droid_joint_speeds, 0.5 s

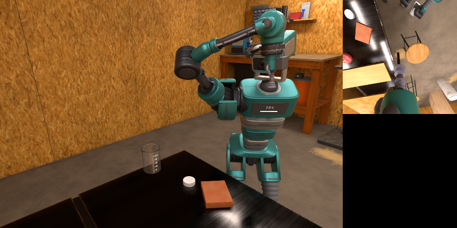R joints 158 32 -92 91 -50 104 18, 329 -64 330, 3 9 -100, -74 68 4, 40. Torso joints 410. Camera 1042 -274 489, -93 -14 -33, -14 99 -4

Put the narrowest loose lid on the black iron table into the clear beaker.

[-0.05, 0.47, 0.02, 0.53, -0.43, -0.11, -0.15, 0.00, 0.000]
